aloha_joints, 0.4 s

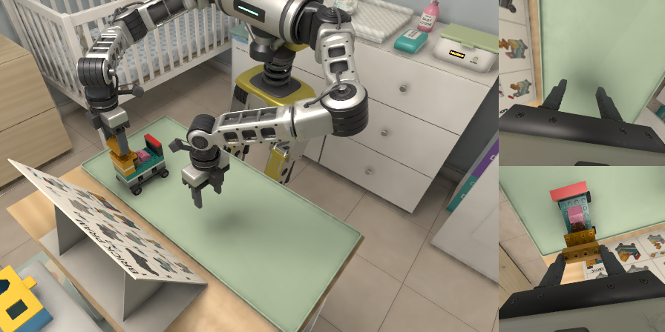R joints 76 10 -73 62 -109 96 47, 541 -49 177, 0 0 -100, -4 100 0, 63. L joints 86 45 -105 98 -96 73 -33, 450 210 113, 0 0 -100, -100 -4 0, 56. Torso joints 457. Base. Camera 789 657 787, -52 -48 -71, -71 71 4
[1.501, 0.790, -1.837, 1.711, -1.669, 1.267, -0.583, 0.51, 1.322, 0.171, -1.276, 1.086, -1.908, 1.671, 0.824, 0.57, 0.457, 0.000, 0.000, 0.000]

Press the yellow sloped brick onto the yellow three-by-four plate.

[1.501, 0.789, -1.836, 1.711, -1.669, 1.267, -0.583, 0.51, 1.305, 0.170, -1.285, 1.076, -1.918, 1.649, 0.818, 0.47, 0.457, 0.000, 0.000, 0.000]
